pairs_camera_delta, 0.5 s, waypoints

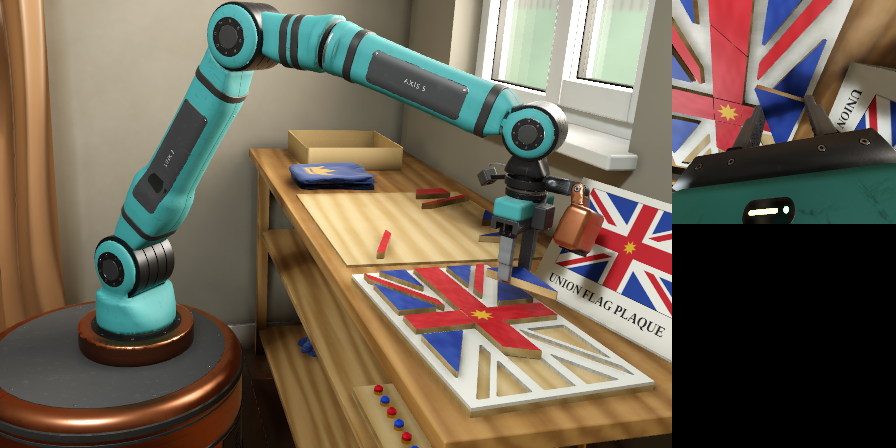R 289 71 1099, -6 95 30, 68 -18 71, 55. Camera 1202, 5 -95 -30

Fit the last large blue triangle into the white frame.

position x=+40 y=+44 z=-89 rotation rx=+0.1 ry=-0.8 rz=-0.4 grip=-10
